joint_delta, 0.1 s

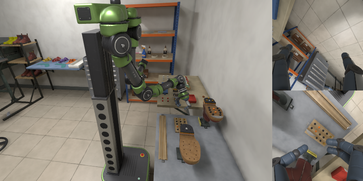R joints -43 20 74 -40 -93 -94, 500 77 986, 0 -1 -100, -70 71 0, 44, tips 0 -32 131, 12 28 131, -12 29 131. L joints 79 -14 117 -28 -108 -33, 83 565 1004, -2 48 -88, -70 -63 -33, 126, tips 0 75 145, 12 -74 147, -12 -74 147. Torso joints 818. Base. Camera 306 -954 1703, -16 86 -48, 99 16 -3

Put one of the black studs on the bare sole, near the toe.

R472539397504586502483t500510499i500492499m500489499 B500500500
